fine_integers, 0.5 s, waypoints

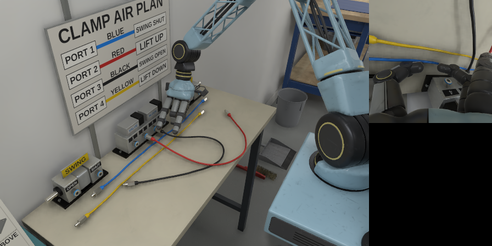R 646 -104 16, -7 32 -95, -22 92 33, 29, tips 0 -27 157, 30 118 163, 0 25 160, -30 124 157. Camera 90 716 726, 44 -68 -58, -84 -54 0
64610,-10382,1554,3617,-30478,-5136,2937,0,-2733,15723,3034,11770,16310,0,2534,15990,-3034,12447,15696

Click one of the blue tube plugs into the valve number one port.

57970,-12128,1435,2219,-30716,-5277,3002,0,-2832,15774,3034,12397,15767,0,2526,15998,-3034,12367,15772
